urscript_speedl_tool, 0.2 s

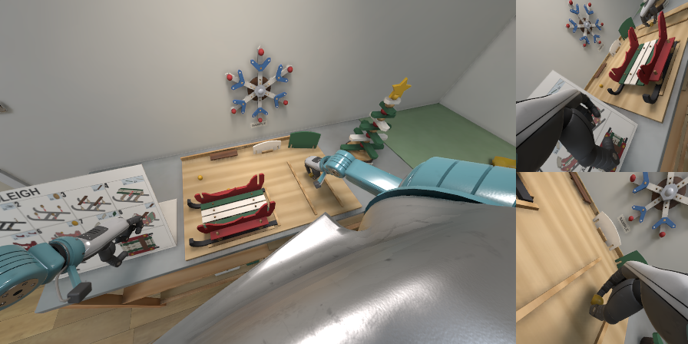R 238 606 460, 20 98 10, -45 0 89, 8, tips 15 31 124, 15 64 125, 7 44 68. L -337 486 134, 1 100 0, -18 0 -98, 27, tips 16 -18 107, 16 -76 108, 6 -43 74. Base. Head -35 52. Camera 652, 0 79 62, 100 0 0

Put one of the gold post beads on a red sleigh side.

speedl(in_tool([0.001, 0.002, 0.000, -0.02, -0.64, 0.01]), a=5) # right
rq_move(255) # right
set_thumb([0.000, 0.000, 0.000]) # right
set_index([0.000, 0.000, 0.000]) # right
set_middle([0.000, 0.000, 0.000]) # right
speedl(in_tool([0.000, 0.000, 0.000, 0.00, 0.00, 0.00]), a=5) # left
rq_move(184) # left
set_thumb([0.000, 0.000, 0.000]) # left
set_index([0.000, 0.000, 0.000]) # left
set_middle([0.000, 0.000, 0.000]) # left
set_base([0.000, 0.000, 0.00])
set_head([0.00, 0.00])
